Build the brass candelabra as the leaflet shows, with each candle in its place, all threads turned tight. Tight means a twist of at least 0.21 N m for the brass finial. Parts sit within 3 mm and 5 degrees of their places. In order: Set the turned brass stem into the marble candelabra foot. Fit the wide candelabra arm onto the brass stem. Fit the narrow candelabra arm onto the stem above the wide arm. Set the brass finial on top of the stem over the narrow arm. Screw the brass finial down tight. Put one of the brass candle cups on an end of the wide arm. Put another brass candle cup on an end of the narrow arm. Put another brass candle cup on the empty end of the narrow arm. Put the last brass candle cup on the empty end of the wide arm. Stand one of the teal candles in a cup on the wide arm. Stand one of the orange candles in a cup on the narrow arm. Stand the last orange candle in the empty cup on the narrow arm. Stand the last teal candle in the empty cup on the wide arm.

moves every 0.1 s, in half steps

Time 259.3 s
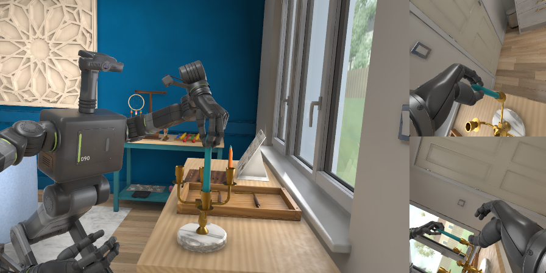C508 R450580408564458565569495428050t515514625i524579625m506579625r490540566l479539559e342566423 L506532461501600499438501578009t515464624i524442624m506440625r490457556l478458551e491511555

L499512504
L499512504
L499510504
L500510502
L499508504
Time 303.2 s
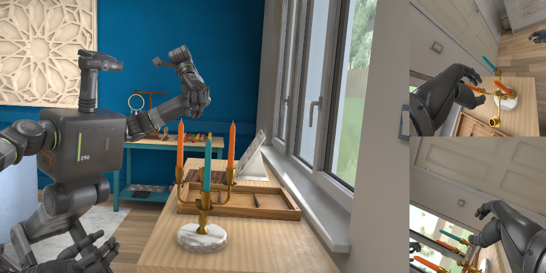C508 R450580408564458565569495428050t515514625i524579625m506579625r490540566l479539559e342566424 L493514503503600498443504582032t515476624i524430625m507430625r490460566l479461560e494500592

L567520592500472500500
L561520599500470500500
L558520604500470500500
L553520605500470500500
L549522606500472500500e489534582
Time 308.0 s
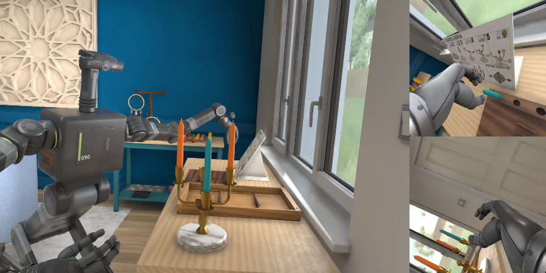C508 R450580409564458565569495428050t515514625i524579625m506579625r490540566l479539559e343566424 L544567701500600500424500436032t515476624i524430625m507430625r490460566l479461560e459552661

hold
L499498498
hold
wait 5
L499516498
L500536500t500498500i500503500m500503500
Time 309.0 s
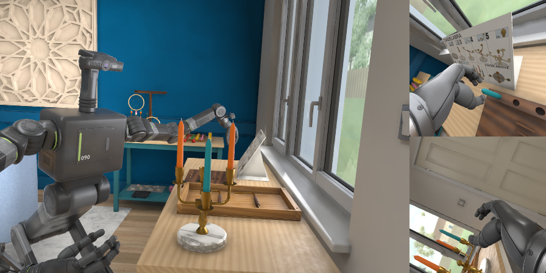C508 R450580409564458565569495428050t515514625i524579625m506579625r490540566l479539559e343566424 L544570701500600500423500436032t515476624i524430625m507430625r490460566l479461560e458552662

L500552500t500492500i500508500m500509500
L500552500t500489500i500512500m500512500
L498544500t500492500i500506500m500505500
L498532500t501496499i499503499m500502499r500500499
L499516498t501491497i499504498m499504498r500500497l500500498
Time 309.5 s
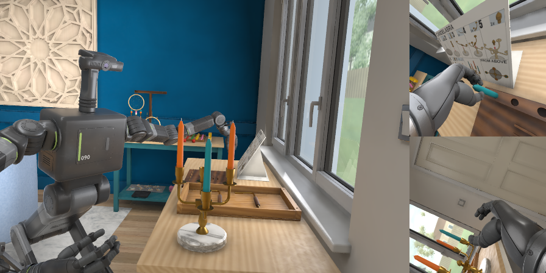C508 R450580409564458565569495428050t515514625i524579625m506579625r490540566l479539559e343566424 L544581701500600500424500436013t515467624i523439625m507439625r490460566l479461559e455556663

Lt502486495i499508497m499508496l501500497
Lr500500497
Lt501487496m500507497r500500497l501499497
Lr500500497
Lr500500497l500500498
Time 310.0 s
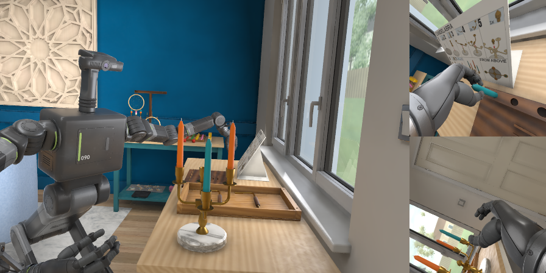C508 R450580409564458565569495428050t515514625i524579625m506579625r490540566l479539559e343566424 L544581701500600500424500436010t515466623i524441625m506440624r490460561l479460555e454556663

Lr500500497l500500498
hold
Lr500499498l500499498
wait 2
L500482500r499499499l500499499
L500464500
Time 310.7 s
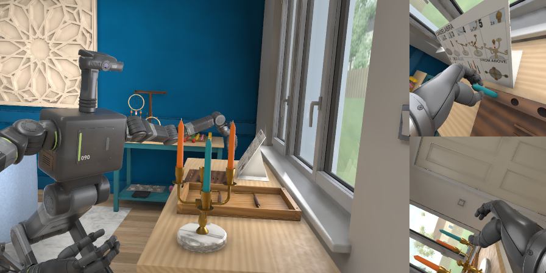C508 R450580409564458565569495428050t515514625i524579625m506579625r490540566l479539559e343566424 L544581702500600500424500435010t515466623i524441625m506440624r490459558l479459552e454556663

L499452496
L496452491r500499499l500500499
L490454471502504500500e504500499
L486458447502510500500
L480460421500516500500
